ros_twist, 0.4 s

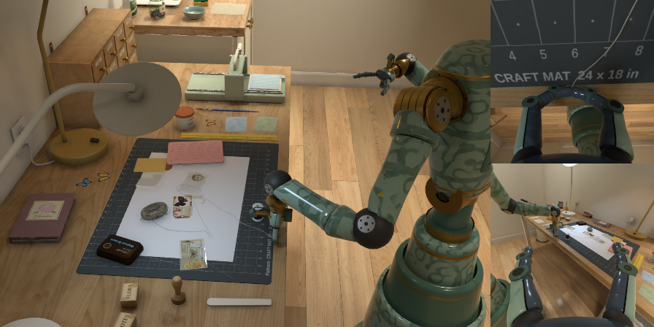R 355 -65 245, -2 100 -7, 98 3 17, 83, tips 0 -50 96, 0 49 97. L 246 387 -1, 0 0 -100, 63 -77 0, 0, tips 0 3 86, 0 -3 86. Camera -513 1136 940, 63 -54 -56, -65 -76 0

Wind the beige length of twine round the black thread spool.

right_twist: {linear: {x: 0.000, y: 0.001, z: 0.000}, angular: {x: 0.00, y: 0.00, z: 0.00}}
right_gripper: {position: 0.083}
right_thumb: {thumb_x: 0.000, thumb_y: 0.000, thumb_z: 0.000}
right_index: {index_x: 0.000, index_y: 0.000, index_z: 0.000}
left_twist: {linear: {x: 0.000, y: 0.000, z: 0.010}, angular: {x: 0.00, y: 0.00, z: 0.00}}
left_gripper: {position: 0.000}
left_thumb: {thumb_x: 0.000, thumb_y: 0.001, thumb_z: -0.005}
left_index: {index_x: 0.000, index_y: 0.014, index_z: -0.009}
